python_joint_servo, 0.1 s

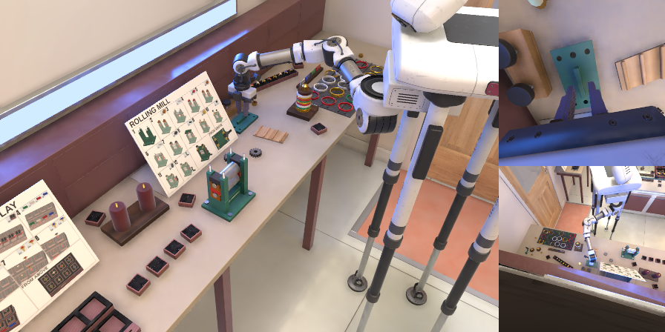R joints 70 98 -107 79 -79 75 117, 741 -324 59, -1 0 -100, -93 36 0, 23. Torso joints 633. Base. Camera 380 1172 1110, 16 -73 -66, -98 -22 0
arm.servo_j([1.227, 1.708, -1.875, 1.380, -1.376, 1.309, 2.047])
arm.gripper.move(0.023)
torso.move(0.633)
base.move(0.000, 0.000, 0.000)

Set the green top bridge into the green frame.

arm.servo_j([1.210, 1.678, -1.895, 1.357, -1.395, 1.285, 2.043])
